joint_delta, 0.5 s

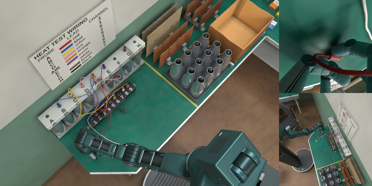R joints -14 43 45 2 -76 170, 547 107 -3, -42 -18 -89, -81 -36 46, 31, tips 0 29 104, 18 10 136, -18 11 136. Torso joints 627. Base. Camera 204 224 1505, 21 -33 -92, -84 -54 1

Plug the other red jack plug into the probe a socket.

R500502493500505499488t500500502i490494497m510494497 B500500500
